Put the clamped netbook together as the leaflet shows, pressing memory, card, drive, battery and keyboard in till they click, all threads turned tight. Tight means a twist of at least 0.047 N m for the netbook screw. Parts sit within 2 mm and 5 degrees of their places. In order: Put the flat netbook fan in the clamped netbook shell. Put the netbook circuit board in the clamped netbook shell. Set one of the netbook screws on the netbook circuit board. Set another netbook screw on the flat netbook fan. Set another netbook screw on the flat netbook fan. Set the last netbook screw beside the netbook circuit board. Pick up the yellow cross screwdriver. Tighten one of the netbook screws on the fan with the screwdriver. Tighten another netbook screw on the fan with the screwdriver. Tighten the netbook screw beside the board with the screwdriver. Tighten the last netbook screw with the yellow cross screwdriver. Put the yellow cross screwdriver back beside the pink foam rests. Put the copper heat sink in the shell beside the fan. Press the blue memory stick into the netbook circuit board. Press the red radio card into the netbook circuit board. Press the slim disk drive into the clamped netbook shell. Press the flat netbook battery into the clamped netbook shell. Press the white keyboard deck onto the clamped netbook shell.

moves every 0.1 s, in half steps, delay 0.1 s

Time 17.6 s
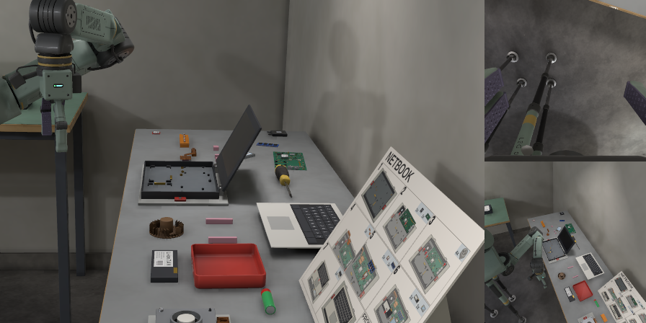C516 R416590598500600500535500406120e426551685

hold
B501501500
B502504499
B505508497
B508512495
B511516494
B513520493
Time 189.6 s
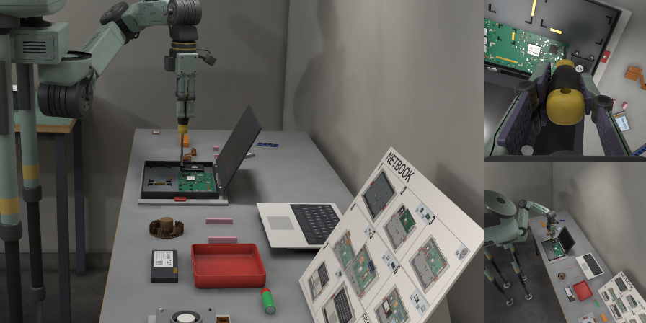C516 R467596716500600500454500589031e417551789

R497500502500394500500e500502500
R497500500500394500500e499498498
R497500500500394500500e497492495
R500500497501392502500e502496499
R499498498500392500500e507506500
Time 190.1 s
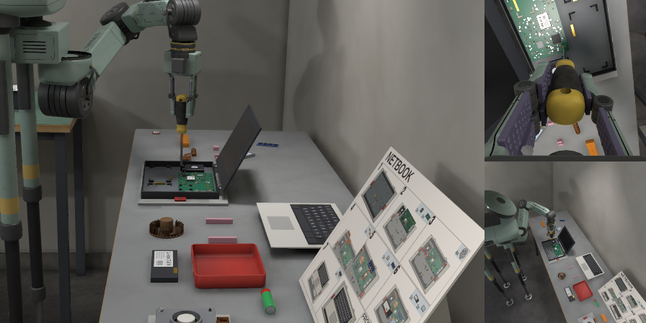C516 R467596716500600500401500511031e416551789

R499500498500394500500e506506501
R499500498500394500500e499496498
R499500498500392500500e498492497
R499498498500394500500e499498498
R500500497500392500500e506506501
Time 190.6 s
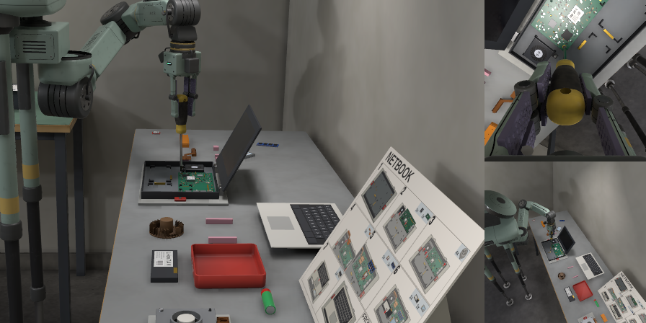C516 R467596715500600500436500423031e416550789

R502500499500394500500e507506500
R502500499500394500500e502498499
R502498499500392500500e502498499
R502498499500392500500e503502500
R502500499500402500500e508508501
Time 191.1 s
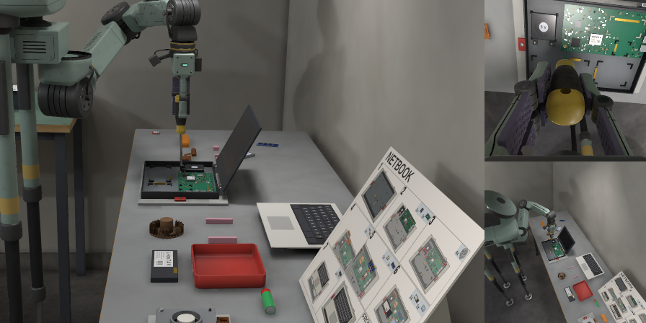C516 R467596715500600500529500404031e417551789

R502504499500436500500e508512504
R500508500
R500510500500496500500
R500508500500506500500
R500506500500544500500e515522507
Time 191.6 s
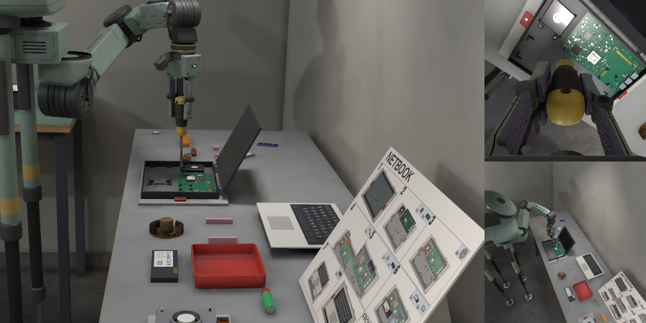C516 R467597715500600500569500428031e419553789

R498506501500584500500e524540510
R498506501500604500500e529546509
R498506501500610500500e519534506
R498506501500608500500e504510502
R498506501500610500500e497502502
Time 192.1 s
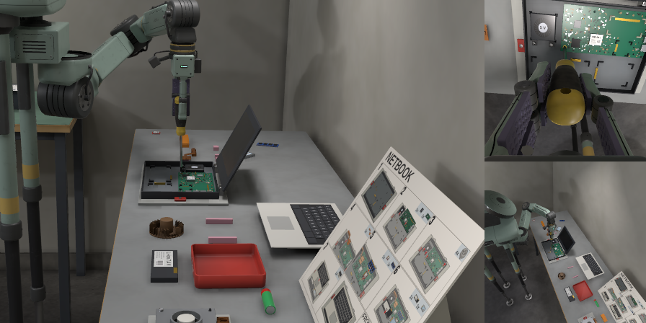C516 R467597715500600500508500400031e424560791

R500506503500610500500e498504501
R500506500501608502500e502508503
R503506500501608502500e498502504
R500506503500608500500e496500501
R502506503498610501500e498506504
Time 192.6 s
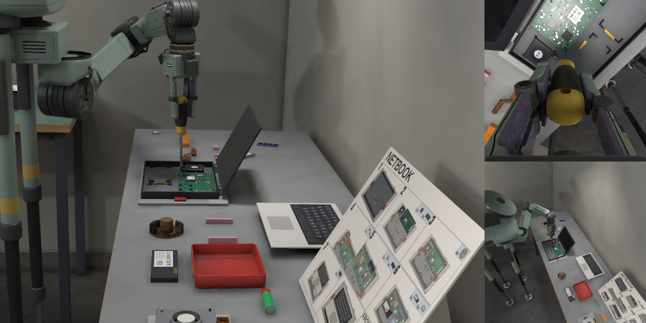C516 R467597715500600500422500438031e424560791

R501506502500608500500e503508500
R503506500501610502500e500502503
R501506502500610500500e497498500
R501506502500608500500e501506502
R501506502500610500500e503506500
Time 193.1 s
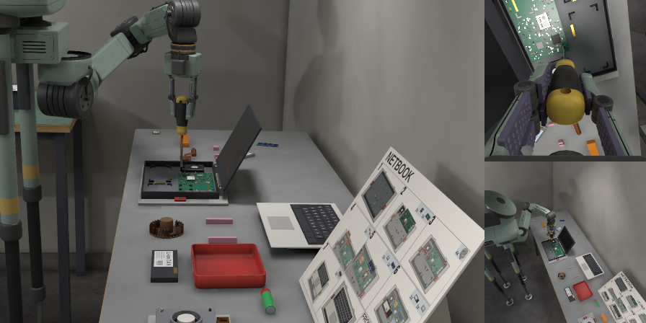C516 R467597716500600500405500531031e423560791

R503506498501608502500e502496499
R503506498501610502500e502496499
R502506499500608500500e503504500
R500506500500610500500e501506502
R500506500500608500500e498500501
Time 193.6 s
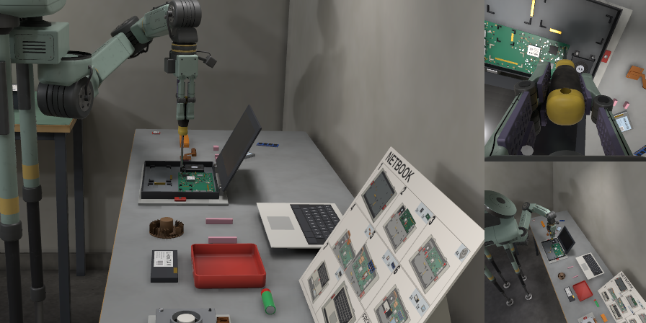C516 R467597716500600500473500596031e424561791

R500506500500610500500e506510501
R500506500500608500500e510512497
R502506496501602502500e523526501
R503506498501564502500
R502506499
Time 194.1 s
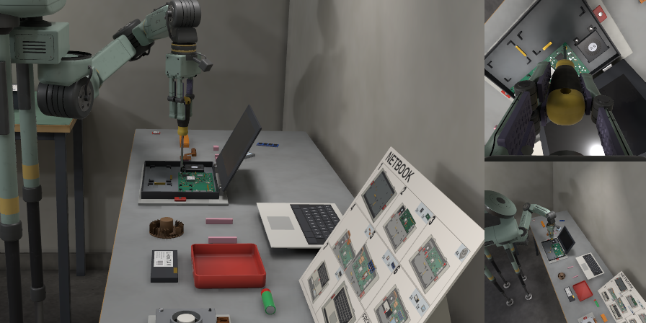C516 R467597715500600500563500577031e426563791

R497506502499506498500
hold
hold
R500500500
R502494499501494502500
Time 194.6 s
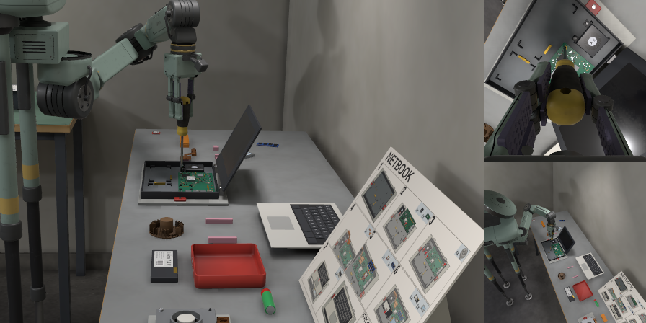C516 R467597715501600500572500570031e427565791

R502492499501456502500e480464497
R500496500500418500500e458442496
R500498503500398500500e448436496
R501500502500392500500
R501500502500392500500e472466495
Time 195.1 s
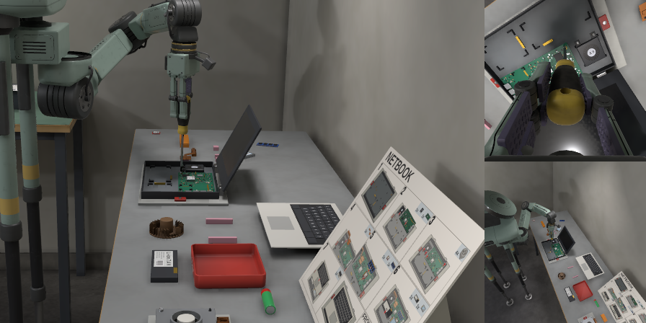C516 R467596715500600500530500595031e421555790

R497500502499394498500e488494501
R495498503499394498500e495506503
R498498501500394500500e496498501
R502500499501392502500e496492498
R500500500501394502500e500498500
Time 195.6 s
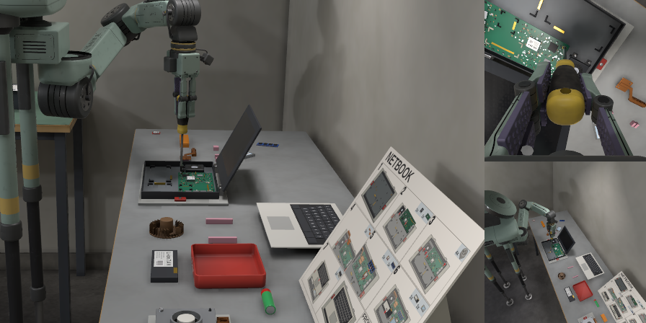C516 R467596716500600500437500578031e417551789

R498500501500396500500e503510505
R498500501500394500500e502506503
R497500500500392500500e497496500
R497500500500394500500e495492496
R499500498500392500500e499498498
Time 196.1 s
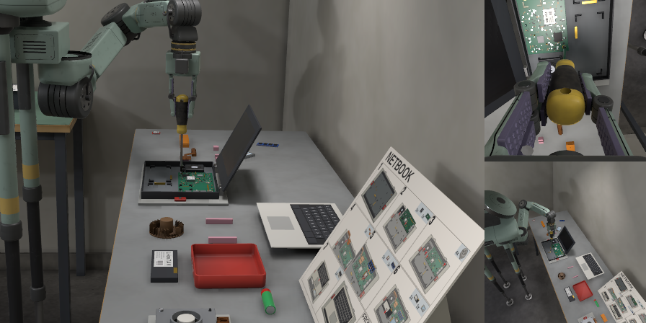C516 R467596716500600500400500491031e417551789

R499500498500394500500e502500499
R500498497500394500500e507506500
R499498498500392500500e504502499
R500500497500392500500e500496497
R500500497500394500500e502498499
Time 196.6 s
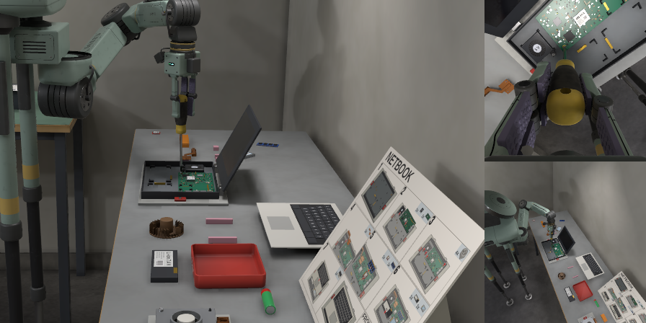C516 R467596715500600500452500412031e417551789

R502500499500394500500e508508501
R502500499500394500500e506506501
R502500499500392500500e499496498
R502500499500398500500e499496498
R500502500500436500500
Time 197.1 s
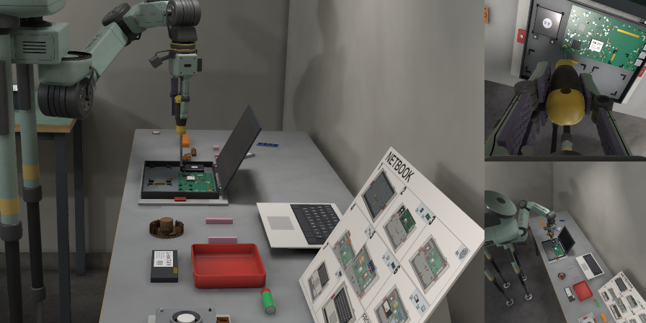C516 R467596715500600500546500411031e417551789

R500508500500476500500
R500508500
R500506500500508500500
R498506501500544500500
R498506501500584500500e528546512
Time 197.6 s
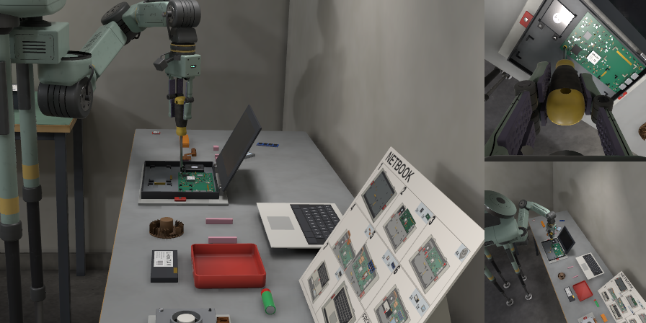C516 R467597715500600500568500427031e417551789

R498506501500604500500e534552510
R498506501500608500500e522536506
R500506500501610502500e510514503
R500506500501610502500e501506504
R498506501500608500500e500508503
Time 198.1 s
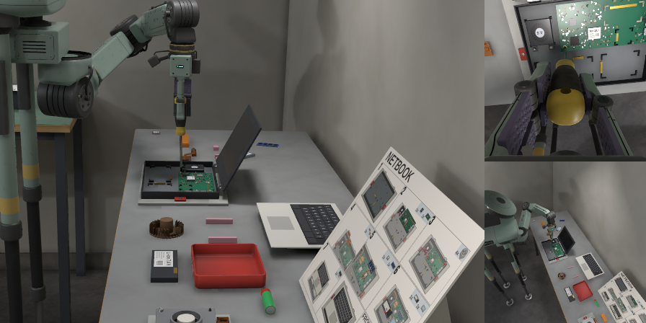C516 R467597715500600500488500401031e423560791

R501506504498608501500e497504502
R501506504498610501500e496502501
R500506503500610500500e498504501
R501506502500608500500e504506499
R503504500501610502500e503502500
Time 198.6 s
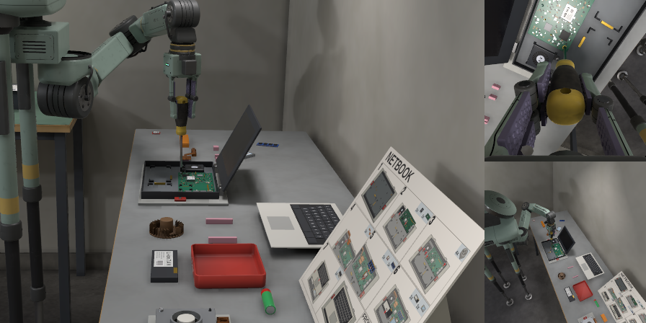C516 R467597716500600500411500454031e423560791

R503504500501610502500e500498500
R500504500500608500500e501504502
R500504500500608500500e503504500
R500504500500608500500e500500500
R500504500500608500500e500502500
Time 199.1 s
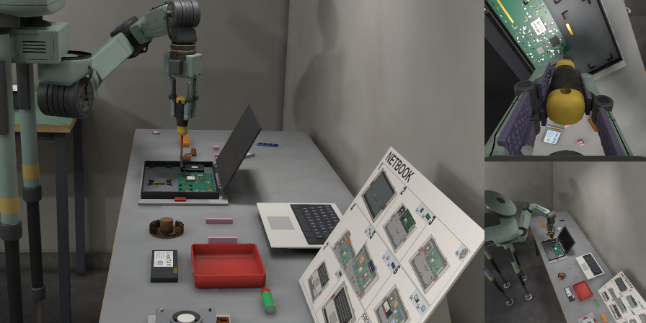C516 R467597716500600500413500550031e423560791

R500504500500606500500e503506500
R503504498501608502500e506504501
R503504498501608502500e502496499
R503504498501610502500e500496500
R501504502498608501500e505514504
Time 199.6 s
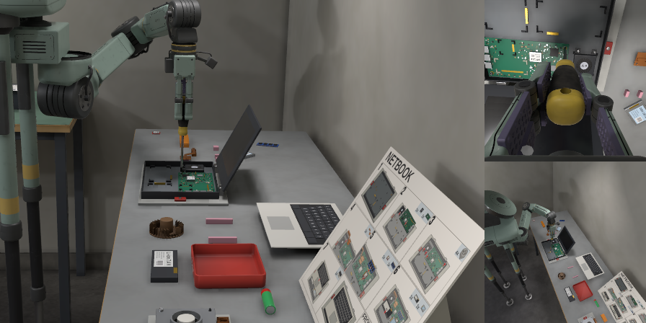C516 R467597716500600500493500600031e424560791

R501504502498608501500e520532503
R499504498500604500500e516522501
R500504500500564500500
R500504500500524500500e500500500
hold
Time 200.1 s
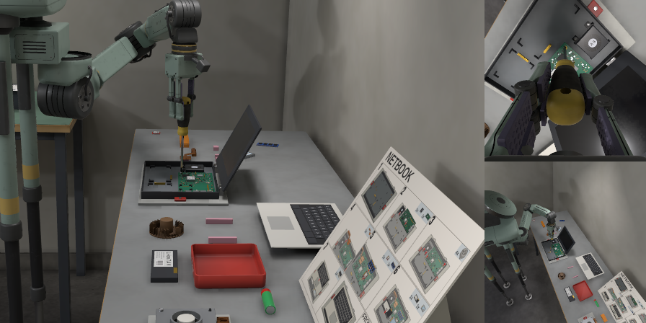C516 R468597715500600500570500571031e426564791

hold
R500498500
R500494500500496500500
R498492501500458500500e481468494
R497496500502418499500e461444494
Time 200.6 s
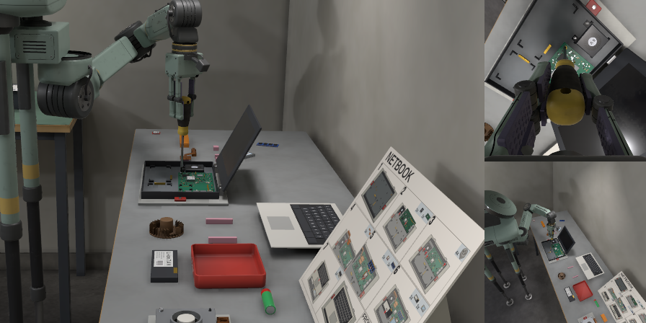C516 R468597716500600500571500571031e426563791

R497498500502400499500e453434489
R500500500500394500500e464452491
R502500503498392501500e479478495
R502500503498394501500e490494500
R500498503500394500500e498500501
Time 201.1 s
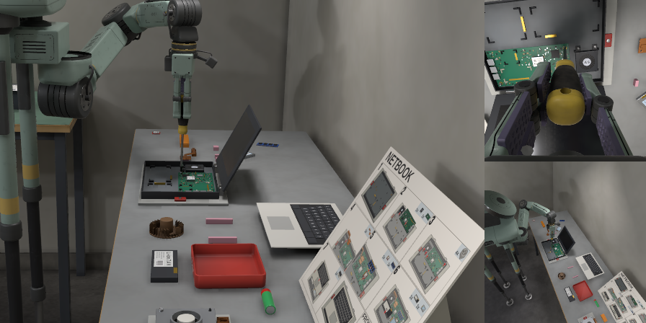C516 R467596716500600500491500600031e417551789

R497498500502394499500e498498501
R496500498502392499500e504506502
R496500501500392500500e501506502
R497500500500394500500e497498500
R499500498500394500500e500498500
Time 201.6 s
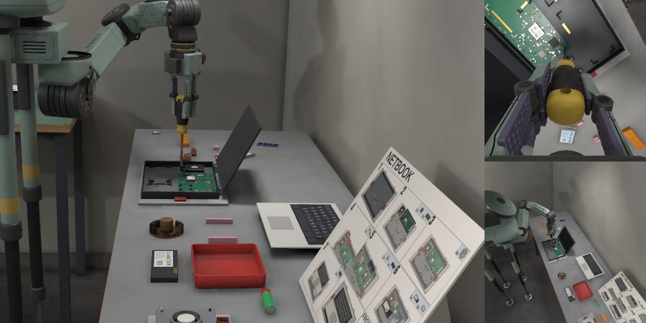C516 R467596716500600500412500547031e417552789

R499500498500396500500e500500500
R501500502498394501500e496494498
R499500498500394500500e500500500
R499500498500400500500e506506501
R500504500500438500500
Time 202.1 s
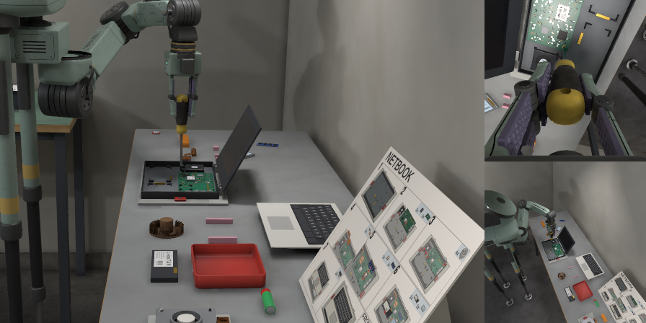C516 R467596716500600500412500453031e416551789

R500506500
R500508500500496500500
R500506500
R500506500
hold
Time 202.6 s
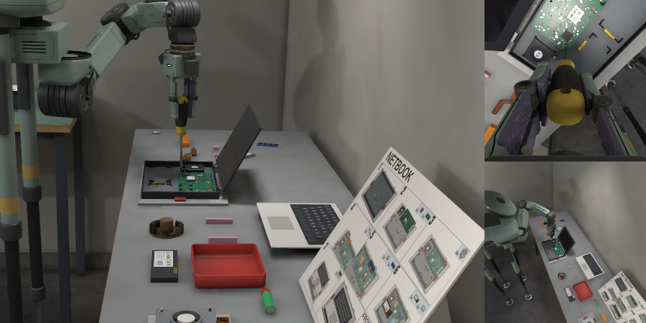C516 R467597716500600500428500431031e417551789

hold
R498506501500528500500
R498506501500554500500
R503506500500564503500
R504506502500568503500
R500506500500568500500e515524504
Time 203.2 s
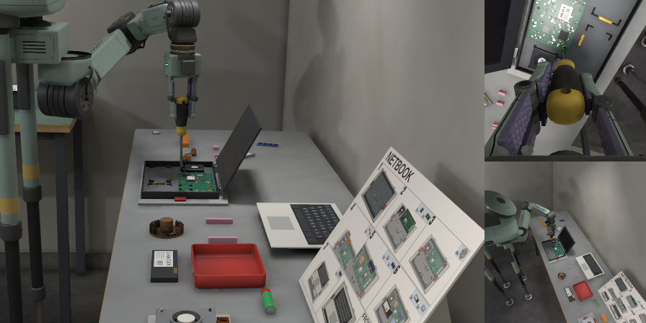C516 R467597716500600500408500461031e421557791

R500506500500568500500e500504503
R500506500500568500500e496496501
R500506500500566500500e498502501
R500506500500566500500e496498501
R502506503498564501500e496500501
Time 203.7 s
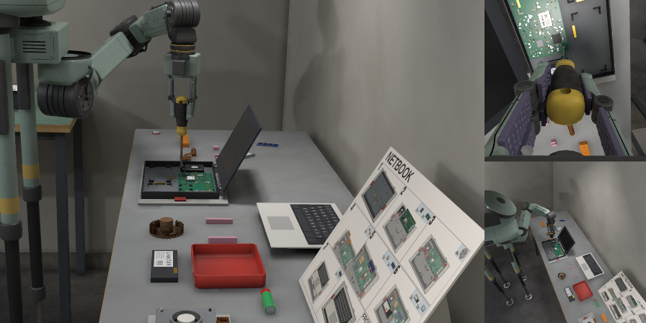C516 R467597716500600500402500520031e423560791

R500500500500480500500e504504499
hold
hold
hold
R500500500
R500492497500498500500
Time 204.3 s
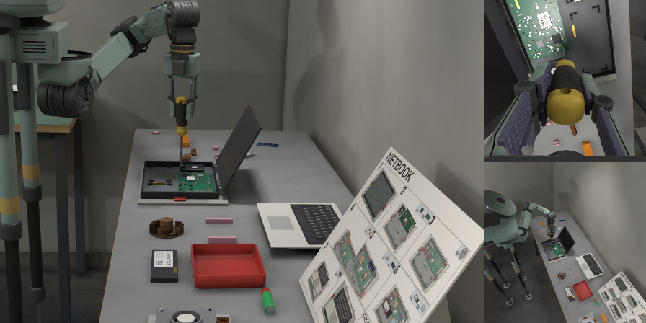C516 R467597716500600500401500517031e423560791

R504476495500496500500
R505466489500486500500
R507476485500466500500e495460486
R512492479500446500500e490450483
R516498474500432500500e509466481
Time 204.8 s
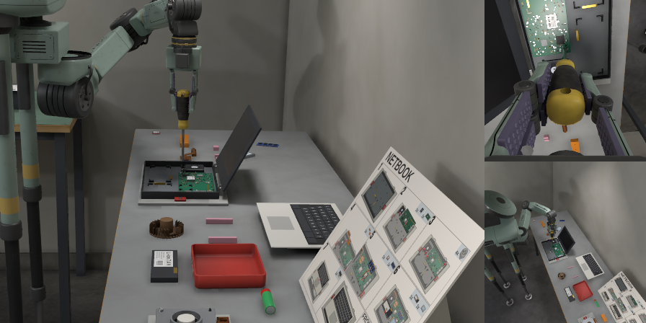C516 R468593713500600501400500499031e423555789

R518498467500424500500e525478480
R520500466499422498500e534490478
R519500464499420498500e542500480
R520500463500418500500e549508479
R521500468498420501500e548510478
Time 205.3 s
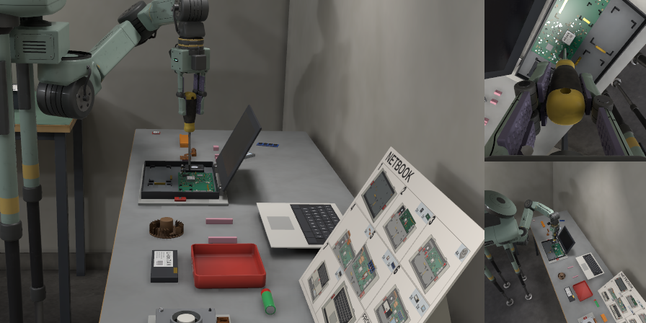C516 R473592704500600500425501434031e430549783

R520502463500418500500e540500476
R519500464499418498500e537498473
R517500466499420498500e541508475
R519500464499418498500e539504475
R522500462500418500500e536498472
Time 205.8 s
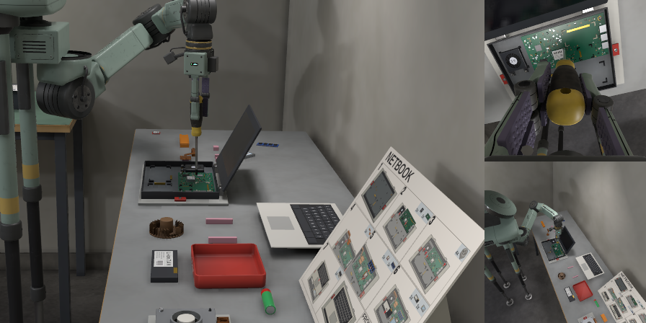C516 R478593695500600500489500401031e442550776

R522500462500418500500e535500470
R522500465500418500500e529498472
R520500466499418498500e530504473
R517500466499418498500e532504472
R519500464499418498500e531502471
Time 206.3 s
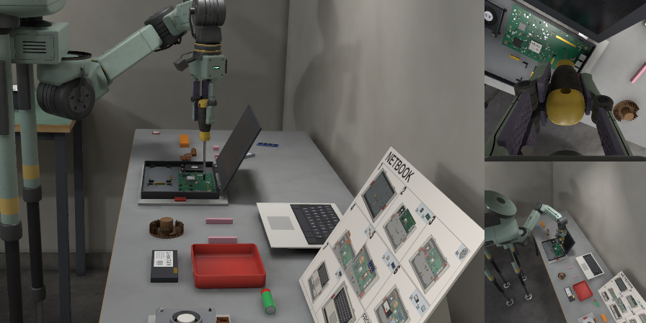C516 R484593685500600500560500420031e451550768

R520500463500420500500e525496470
R522500465500420500500e524498468
R518502470500424500500e513488473
R510506480499436498500
R506508488499450498500
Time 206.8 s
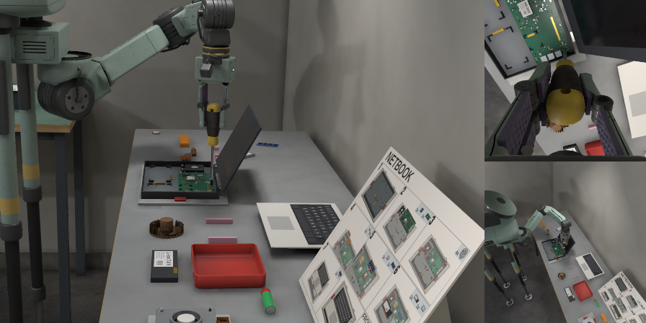C516 R489593677500600500598500480031e457549760

R504510495500468500500
hold
hold
hold
R497502502500500500500
R497504502
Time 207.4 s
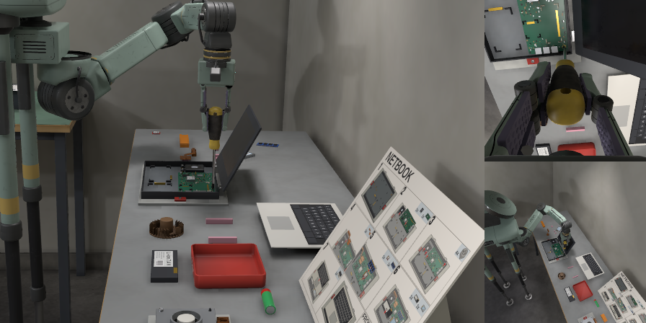C516 R490595675500600500600500499031e457546759

R497504502
R498504501
R500508500
R500510500
hold
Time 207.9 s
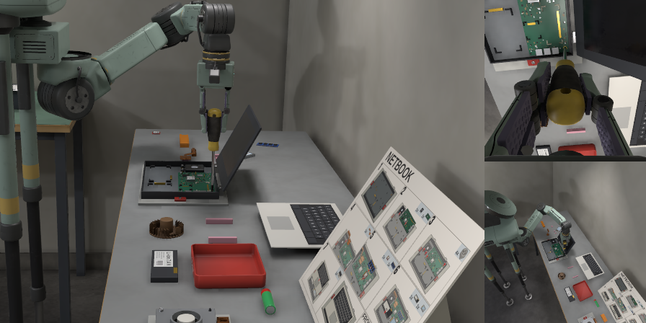C516 R489596676500600500600500499031e457547759

hold
hold
R500508500
R500508500500506500500
R500508500500546500500
R501508502498588501500e523544505
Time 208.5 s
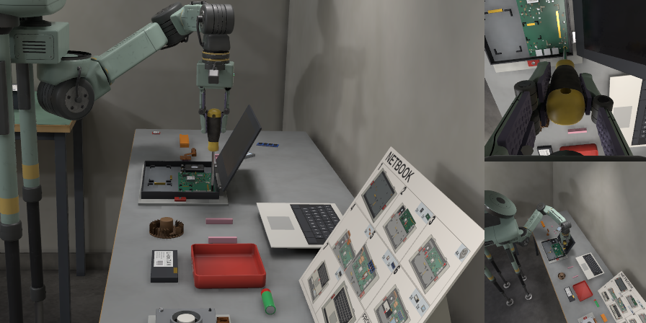C516 R489596676500600500600500494031e457547759

R500508503498608501500e527550503
R497508500500614500500e527552500
R497508500500614500500e528554497
R499508498501612502500e518534497
R503508500500612503500e507518503
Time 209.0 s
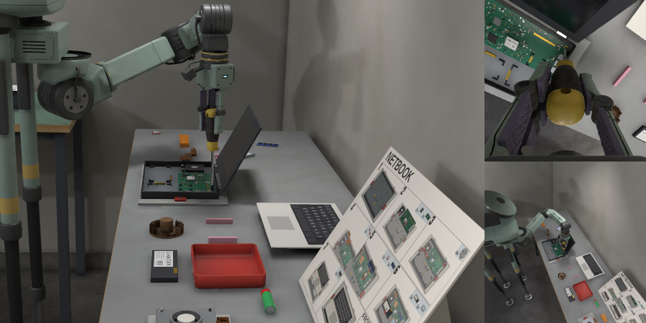C516 R489596676501600500550500413031e463558759

R500508503498612501500e498502504
R500508500498612501500e501510504
R499508498500614500500e500504503
R499508498500612500500e501506502
R500508500498616501500e497504507
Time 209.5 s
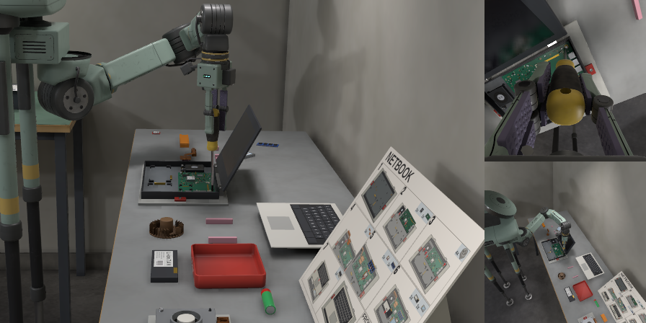C516 R489596676500600501451501413031e464560759

R498508501498614501500e502512506
R500508500500612503500e501508504
R500508500500614503500e498502504
R498508501500614503500e500506503
R498508501500614503500e498500504
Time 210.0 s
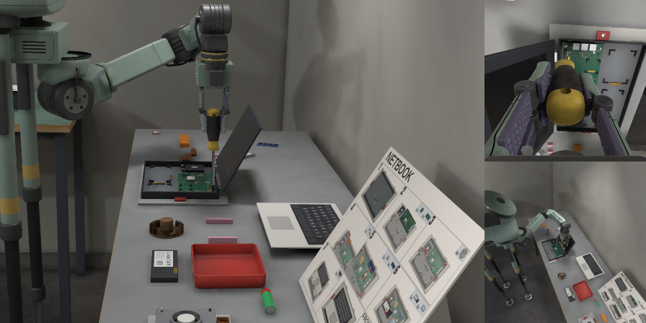C516 R489596677502600500400502497031e463560760

R501508502501612504500e504510499
R501508502501616504500e503504498
R503508500501616504500e503506498
R503504500501612502500e500498497
R500504500502614499500e503504498
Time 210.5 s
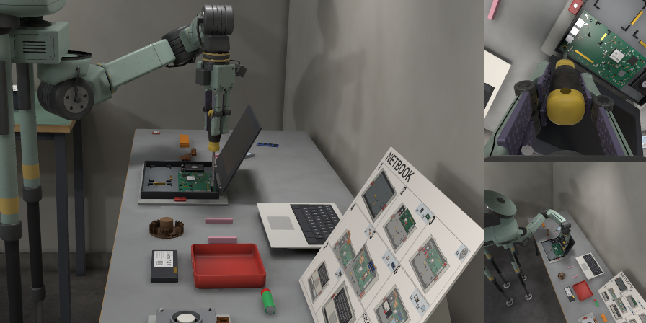C516 R489597677500600499446501584031e463561760

R499502498502612499500e503500498
R500502497503612500500e500494497
R503502500501614502500e502498496
R503502500501612502500e502502499
R500502503500612500500e503506498
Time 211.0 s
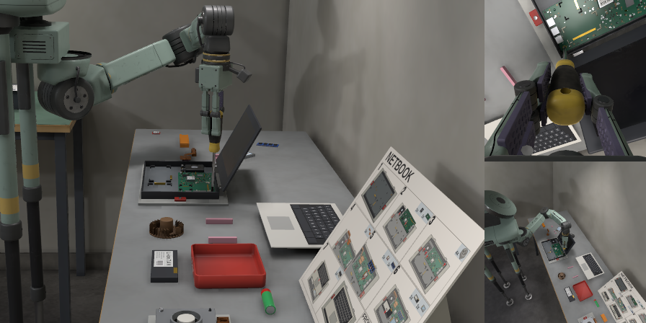C516 R490597676500600499545501589031e464560760

R497502500502604499500e511518495
R499502498503566500500
R499502498503526500500
hold
hold
